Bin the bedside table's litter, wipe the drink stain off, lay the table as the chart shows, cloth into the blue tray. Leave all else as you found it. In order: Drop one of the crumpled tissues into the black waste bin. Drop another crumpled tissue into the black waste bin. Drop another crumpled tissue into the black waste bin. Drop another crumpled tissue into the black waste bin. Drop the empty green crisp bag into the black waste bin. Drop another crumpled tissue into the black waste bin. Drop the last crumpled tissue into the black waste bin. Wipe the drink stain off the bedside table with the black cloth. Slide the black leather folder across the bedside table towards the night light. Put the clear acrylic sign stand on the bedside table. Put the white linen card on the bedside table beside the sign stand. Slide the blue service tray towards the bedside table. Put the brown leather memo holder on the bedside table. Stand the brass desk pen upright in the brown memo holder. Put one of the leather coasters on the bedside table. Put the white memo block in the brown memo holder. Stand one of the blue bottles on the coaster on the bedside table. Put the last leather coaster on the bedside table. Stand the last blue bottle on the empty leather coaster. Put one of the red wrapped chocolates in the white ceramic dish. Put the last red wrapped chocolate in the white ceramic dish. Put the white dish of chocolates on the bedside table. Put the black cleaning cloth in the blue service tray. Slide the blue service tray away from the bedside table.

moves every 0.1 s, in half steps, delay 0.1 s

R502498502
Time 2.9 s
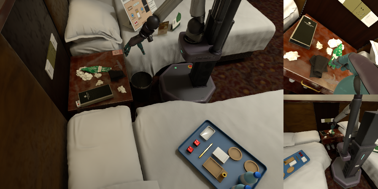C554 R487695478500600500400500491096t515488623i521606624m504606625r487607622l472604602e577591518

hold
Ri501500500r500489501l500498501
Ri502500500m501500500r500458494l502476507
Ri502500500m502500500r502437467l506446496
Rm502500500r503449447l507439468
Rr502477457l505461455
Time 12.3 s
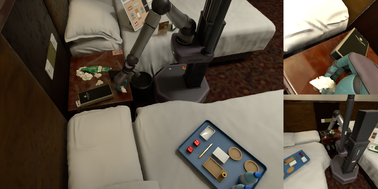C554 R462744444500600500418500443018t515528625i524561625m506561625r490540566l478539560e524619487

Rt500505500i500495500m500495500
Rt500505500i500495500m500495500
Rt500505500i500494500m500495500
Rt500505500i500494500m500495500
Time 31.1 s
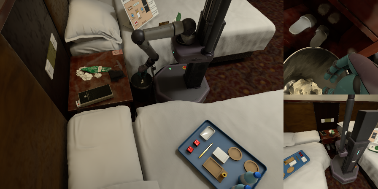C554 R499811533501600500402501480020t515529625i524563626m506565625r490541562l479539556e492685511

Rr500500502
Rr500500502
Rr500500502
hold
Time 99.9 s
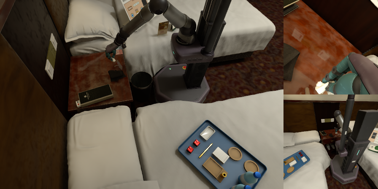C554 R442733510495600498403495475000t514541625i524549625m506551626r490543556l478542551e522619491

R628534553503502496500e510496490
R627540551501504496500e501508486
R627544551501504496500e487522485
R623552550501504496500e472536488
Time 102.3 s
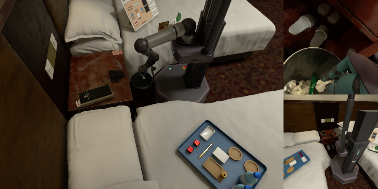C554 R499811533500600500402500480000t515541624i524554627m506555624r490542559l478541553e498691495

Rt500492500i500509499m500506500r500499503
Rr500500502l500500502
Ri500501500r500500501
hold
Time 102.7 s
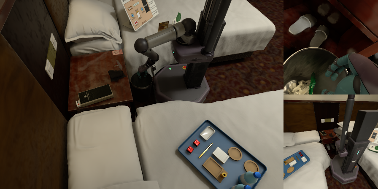C554 R499811533500600500402500480027t515526624i524568625m506568625r490540565l479539559e498691495

hold
hold
hold
hold
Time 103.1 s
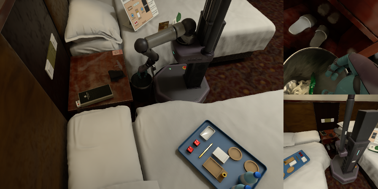C554 R499811533500600500402500480027t515526624i524568626m506568625r490541566l478539560e498691495

R500500500
hold
hold
R500496500
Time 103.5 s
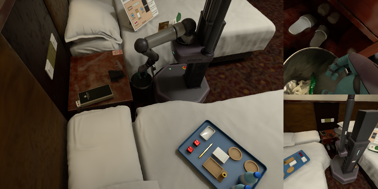C554 R499811533500600500402500480027t515526624i524568626m506568625r490541566l478539560e498691495

R500470500
R500440500
R500402502e497416481
R500376500
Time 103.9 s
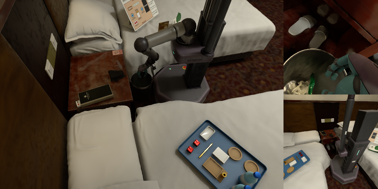C554 R499807533500600500402500480027t515526624i524568626m506568625r490541566l478539560e497688494

R495360495500504500500
R490356488500510500500t500494500i500506500m500506501e524348472
R480356478500516500500t500482500i500518500m500518501e543334467
R471360470500522500500t500472500i500528500m500528500e564322463
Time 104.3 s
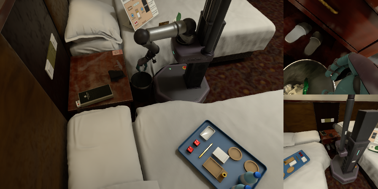C554 R498786532500600500402500482029t515525624i524569626m506569625r490541566l478539560e498667491

R460364462500530500500t500477500e588312466
R456368455500534500500e612314470
R449372447500540500500e632322479
R446376443500542500500e645340487
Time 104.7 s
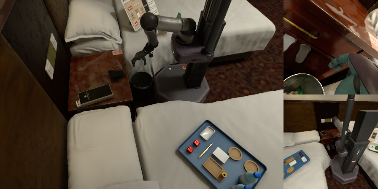C554 R492763527500600501400500497083t515498624i524596626m507596625r490541566l478539560e511637485

R442380440500546500500e651364490
R441384438500548500500e647396487
R441392436500550500500e634434473
R443404434498550500500
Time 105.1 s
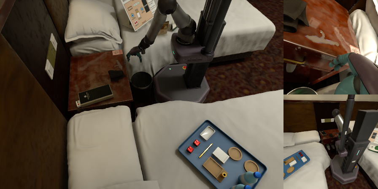C554 R482743517500600501402500522085t515497624i524597626m507597625r490541566l478539560e535613483

R445420435498550500500
R445432437500550500500
R447446439500550500500e546540427
R449458439500550500500e527548434
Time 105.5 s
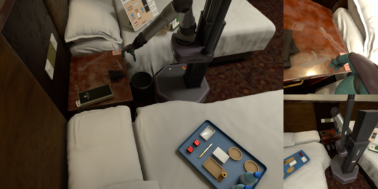C554 R472728506500600500413500549085t515497624i524597626m507597625r490541566l478539560e552610474

R450472442500550500500
R452482442500550500500
R452494442500550500500
R454502444500550500500
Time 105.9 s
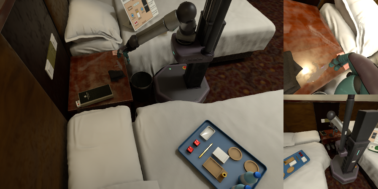C554 R464723496500600500430500572085t515497624i524597626m507597625r490541566l478539560e555619464

R455510447500550500500
R455512447500550500500
R455512449500550500500
R457510449500548500500
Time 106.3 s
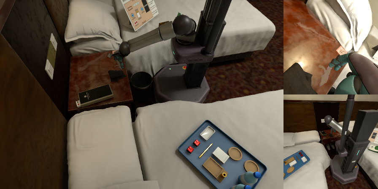C554 R456724486500600500454500589085t515497624i524597626m507597625r490541566l478539560e550631456

R465508459500540500500
R473506468500530500500
R485504481
R494502491498508500500
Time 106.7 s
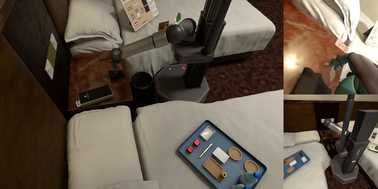C554 R449725479500600501477499597085t515497624i524597626m507597625r490541566l478539560e541642454

hold
R502498502
hold
hold
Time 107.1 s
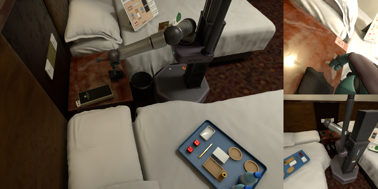C554 R448726477500600500481500598085t515497624i524597626m507597625r490541566l478539560e540643454

hold
hold
R502498502
hold
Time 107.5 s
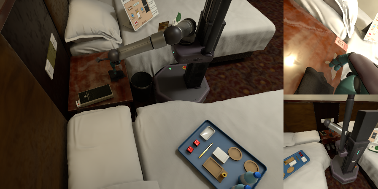C554 R448726477500600500481500598085t515497624i524597626m507597625r490541566l478539560e540643454

hold
R502524502
R504550503t500505500i500496500m500495500
R504574503
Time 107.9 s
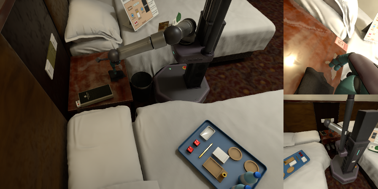C554 R448726477500600500480500598085t515497624i524597626m507597625r490541566l478539560e540643454

R502580502i500496500
R502574502t500507500i500497500m500496500l501500499
R502562500t500501500i500501500m500499500l501500500
R502538500t500499500i499500500
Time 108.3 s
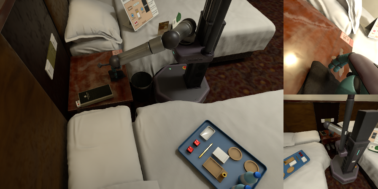C554 R448739478500600500480500598074t515503624i524592626m506592625r490541566l478539560e537650453

Rm500501500
R502504502i500499500
Rt500504500i500496500m500495500
hold
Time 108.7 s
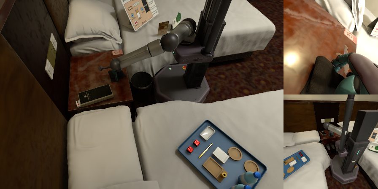C554 R449744478500600500480500598074t515502624i523592626m506591625r490541566l479539560e536653452

Rt500505500i500496500m500495500
Rt500504500i500496500m500495500
Rt500504500i500496500m500495500
Rt500504500i500496500m500495500
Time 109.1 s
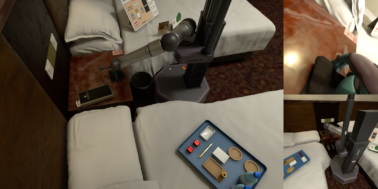C554 R449744478500600500480500598064t515507624i523587626m506585625r490541566l479539560e536653452

Rt500504500i500496500m500495500
Rt500504500i500496500m500495500
Rt500504500i500495500m500495500
Rt500504500i500495500m500495500
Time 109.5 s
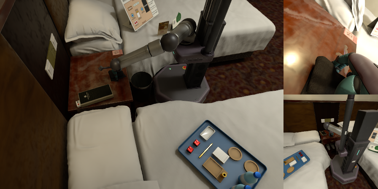C554 R449744478500600500480500598055t515511624i523582626m506579625r490541566l479539560e536653452

Rt500504500i500495500m500495500
Rt500504500i500495500m500495500
Rt500504500i500495500m500495500
Rt500504500i501494500m500495500
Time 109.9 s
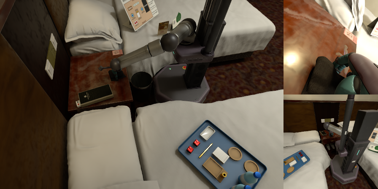C554 R449744478500600500480500598046t515515624i523577626m506574625r490541566l479539560e536653452

Rt500505500i501494500m500495500
Rt500505500i500494500m500495500
Rt500505500i500494500m500495500
Rt500505500i500494500m500495500
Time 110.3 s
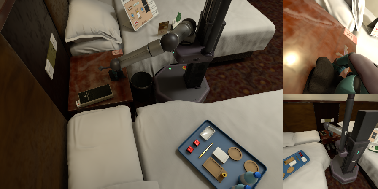C554 R449744478500600500480500598034t515520625i524569626m506568625r490541566l479539560e536653452

Rt500505500i500494500m500495500
Rt500506500i500494500m500495500
Rt500506500i500494500m500495500
Rt500507500i500493500m500495500
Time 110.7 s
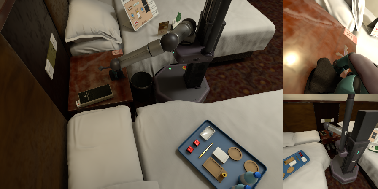C554 R449744478500600500480500598023t515524625i524562626m506562625r490541566l479539560e536653452

Rt500507500i500493500m500495500
Rt500508499i500492499m500494499
Rt500504499i499491499m500494499
Ri499491498m500493499
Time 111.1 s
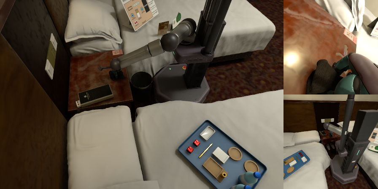C554 R449744478500600500480500598015t515527626i525556627m507558626r490541566l479539560e536652452

Ri499497499
Rm499493499
Rt501506499m499493499
Rt501512497i499495498m499495497
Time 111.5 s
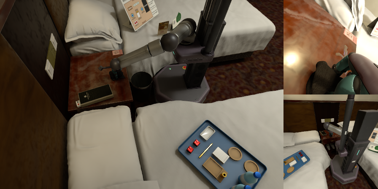C554 R449744478500600500481500598014t514525625i524553626m507554626r490541566l479539560e536653452

Rt502525493i497488496m499490494r500500498l500501498
Rt504537486i495483492m498485490r500500497l500500497
Rt504539484i494482492m498483490
Rr500500497l501500498
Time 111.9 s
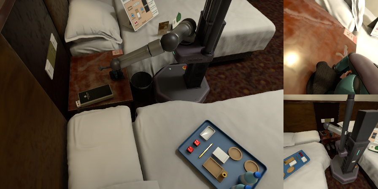C554 R449744478500600500480500598009t515528625i525551626m507552625r490541564l479539558e536653452

Rr500500497l501501498
Rt504538484l501501498
Ri492483492m498483490r500500497l500500498
Rl500500498
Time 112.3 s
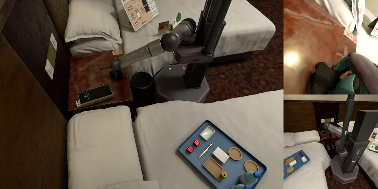C554 R449744478500600500481500598007t515529625i526550625m507552625r490541561l479540555e536652452

Rm498482490r500501497l500500498
R502502509r500501497l500501498
R508504534t504539484
R510504563500498500500i493482492r500501498l500501499
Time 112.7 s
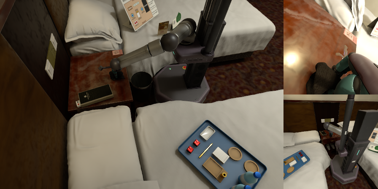C554 R449744478500600500481500598007t515528625i526550626m506551626r490541558l479540552e536652453

R506504587500496500500l500501499
R498504597502494500500i493481491m498482490r500501499
R485506601502492500500t505540483r500501499
R475506599502490500500
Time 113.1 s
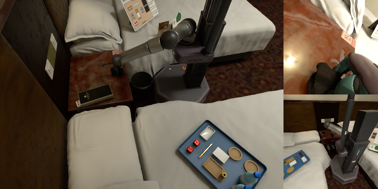C554 R449744489500600500479500598007t514528625i523549625m506550626r490542556l478542551e535649454

R467506600500488500500
R465506597500486500500
R465506599500486500500
R467506598500486500500
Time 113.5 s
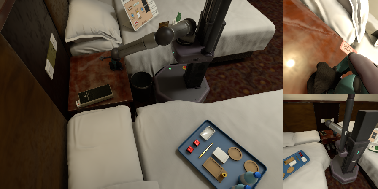C554 R444744505500600500472500596007t515528625i524549625m507550626r490543556l478542551e528647460

R467506598502484500500
R475506587502478500500t504541483
R491506559502468500500
R510506522500462500500
